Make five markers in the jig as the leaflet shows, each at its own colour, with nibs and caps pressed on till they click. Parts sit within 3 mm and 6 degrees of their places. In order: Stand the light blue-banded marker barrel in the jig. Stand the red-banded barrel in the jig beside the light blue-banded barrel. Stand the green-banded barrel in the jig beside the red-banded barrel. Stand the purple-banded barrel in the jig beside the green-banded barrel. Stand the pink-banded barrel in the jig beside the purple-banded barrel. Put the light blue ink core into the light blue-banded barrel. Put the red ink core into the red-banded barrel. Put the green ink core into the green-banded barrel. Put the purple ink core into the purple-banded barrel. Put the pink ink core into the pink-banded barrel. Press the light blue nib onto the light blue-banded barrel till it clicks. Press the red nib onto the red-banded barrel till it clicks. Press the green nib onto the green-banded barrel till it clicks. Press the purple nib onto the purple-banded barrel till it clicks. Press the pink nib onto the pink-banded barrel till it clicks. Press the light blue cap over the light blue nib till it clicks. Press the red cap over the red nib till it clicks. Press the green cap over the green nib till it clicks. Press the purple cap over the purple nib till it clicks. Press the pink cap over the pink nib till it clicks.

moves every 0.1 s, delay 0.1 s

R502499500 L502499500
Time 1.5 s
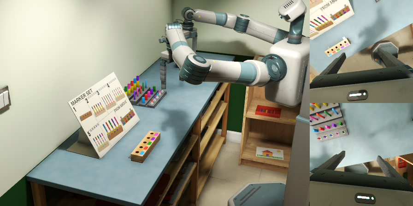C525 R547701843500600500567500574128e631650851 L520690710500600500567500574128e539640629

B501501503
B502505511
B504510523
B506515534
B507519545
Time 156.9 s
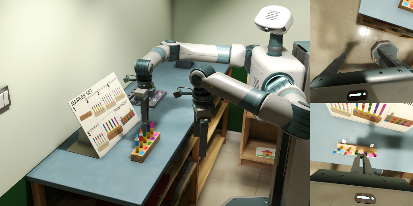C525 R486722673501600501536499593011e518661751 L539690566500600500496500600128e609640521

R500509495
hold
hold
hold
hold
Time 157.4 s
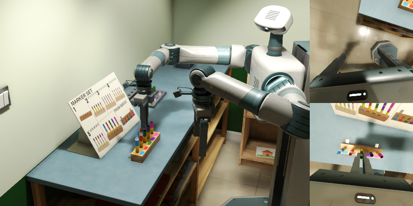C525 R486726668500600500536500593011e518663747 L539690566500600500496500600128e609640521

hold
hold
R502499502
hold
hold
hold
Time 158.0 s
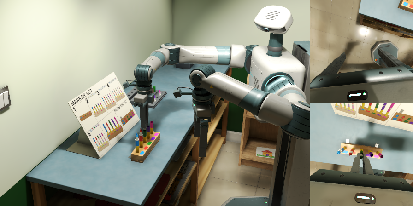C525 R486726668500600500536500593011e518663748 L539690566500600500496500600128e609640521

R500501502
R500504502
R500506502
R501506501
R501507501
R501508501
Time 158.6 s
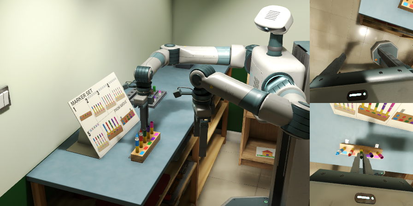C525 R486728669500600500536500593011e518664748 L539690566500600500496500600128e609640521

R501509501
R501509501
R501510501
R501511502
R501511502
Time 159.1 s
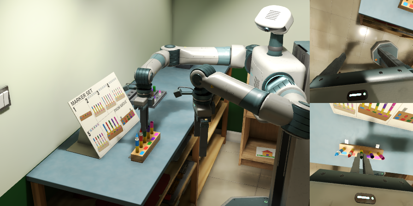C525 R486730668500600500536500593011e518665748 L539690566500600500496500600128e609639521

R501510502
R501506502
R501501502
R501497501
R501493501
hold
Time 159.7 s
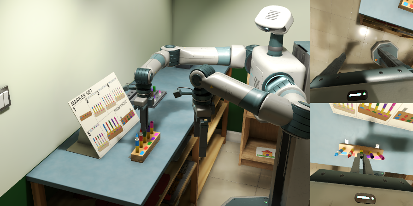C525 R486730669500600500536500593011e518665748 L539690566500600500496500600128e609640521

R502493501
hold
hold
hold
R501503501
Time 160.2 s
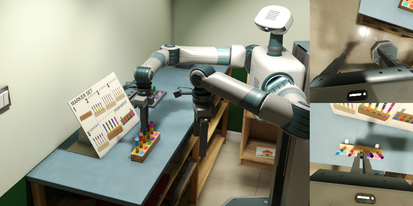C525 R486728669500600500536500593011e518664748 L539690566500600500496500600128e609640521

R501506501
R501506501
R501503501500500500514
hold
hold
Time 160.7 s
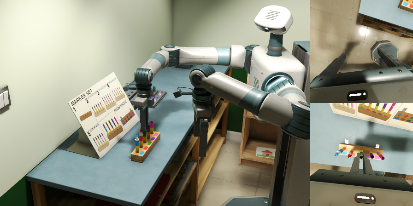C525 R486730669500600500536500593025e518665748 L539690566500600500496500600128e609640521

hold
R501498501
R501491501
R501481502
R502465507
R502453516
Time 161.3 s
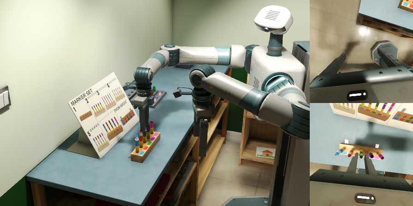C525 R486728669500600500536500593025e518664748 L539690566500600500496500600128e609640521

R504453532
R506463548
R507479561
R507492568e513496560
R508504570
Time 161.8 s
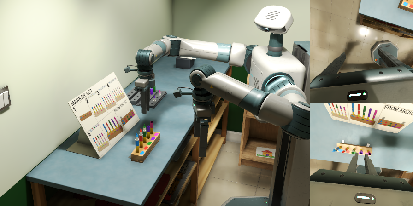C525 R487711686499600500536500593025e521655767 L539690566500600500496500600128e609640521

R508510570
R509514570
R508515570
R508515570
R508515570
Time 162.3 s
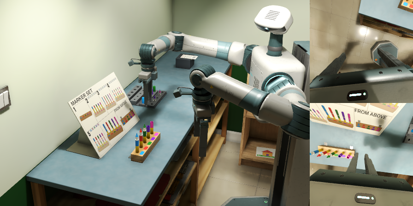C525 R490716713500600500536500593025e528658789 L539690566500600500496500600128e609640521

R508516570
R508516570
R508516570e537508547
R508516569
R508515570
